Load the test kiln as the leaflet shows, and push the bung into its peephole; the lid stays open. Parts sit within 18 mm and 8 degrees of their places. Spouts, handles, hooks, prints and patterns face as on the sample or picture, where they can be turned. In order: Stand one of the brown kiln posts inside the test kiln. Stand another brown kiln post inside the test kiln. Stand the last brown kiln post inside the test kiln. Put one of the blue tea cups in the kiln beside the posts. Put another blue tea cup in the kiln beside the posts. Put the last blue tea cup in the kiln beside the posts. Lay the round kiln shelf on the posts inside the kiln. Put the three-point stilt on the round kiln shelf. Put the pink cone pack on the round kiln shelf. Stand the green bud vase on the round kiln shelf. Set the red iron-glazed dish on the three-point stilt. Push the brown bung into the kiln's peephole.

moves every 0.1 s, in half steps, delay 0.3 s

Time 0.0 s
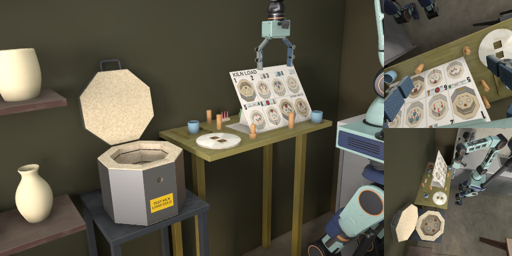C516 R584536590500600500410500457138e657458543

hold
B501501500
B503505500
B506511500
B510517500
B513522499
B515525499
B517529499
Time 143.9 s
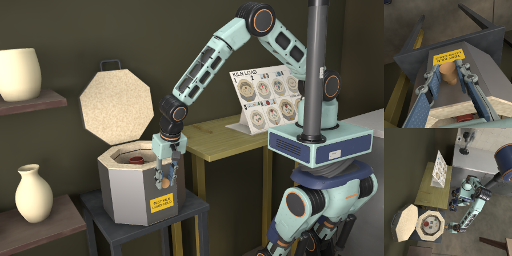C516 R472616511482594528415500447031e547491507

R489500519
R491500516
hold
hold
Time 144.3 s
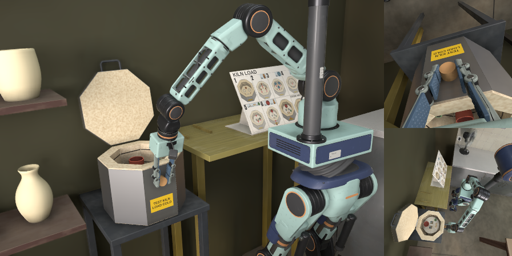C516 R470616515482594528415500447031e546492509

R492500512
R495500509
R496500507
R499500504502500501515
hold
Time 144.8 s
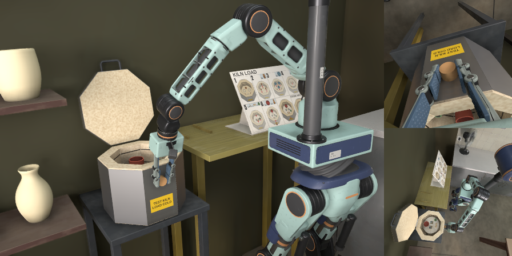C516 R470616515482594528415500447031e546492509

hold
hold
R500500500
R504496493
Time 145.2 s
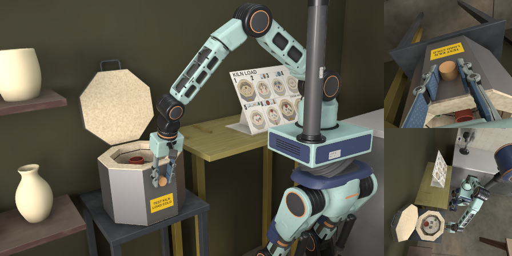C516 R470616515482594528416500447043e546492509

R510490482500500500540
R517476470500500500540
R524462462500500500540
R523440467500500500540
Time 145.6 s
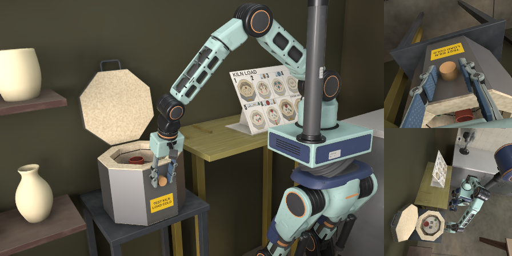C516 R470616514482594529415500447047e546492508

R518422473500500500531
R514416480
R513426482
R507448488
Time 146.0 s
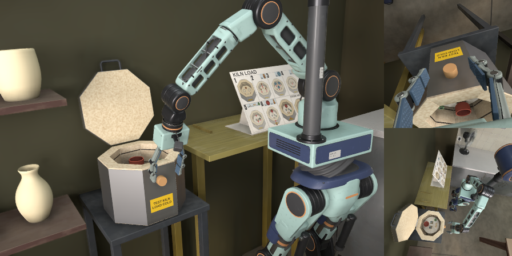C516 R475605507481594528415499447090e552486506

R504468493
R500486497
hold
R500502500
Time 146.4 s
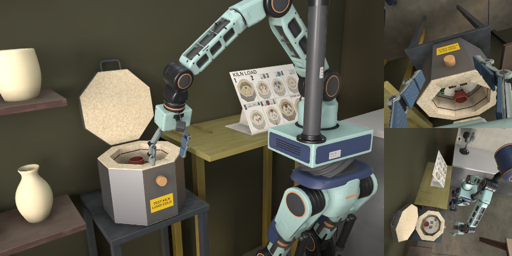C516 R477591504481594528415499447100e560479509

hold
hold
hold
hold
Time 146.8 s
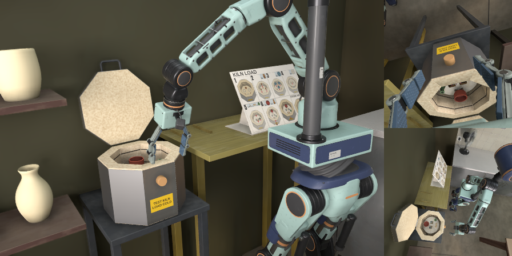C516 R477590503482594528415500447100e560478509

hold
hold
hold
hold
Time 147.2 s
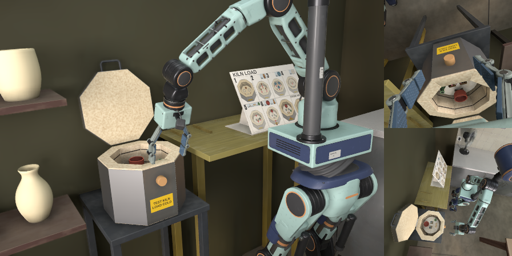C516 R477590503482594528415500447100e560478509

hold
hold
hold
hold
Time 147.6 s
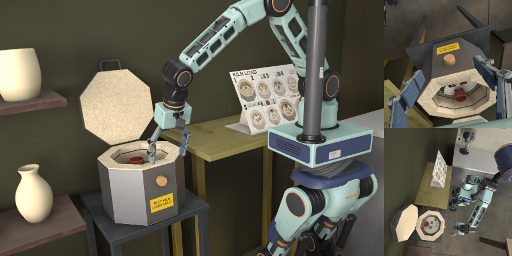C516 R477590503482594528415500447100e560478509

done
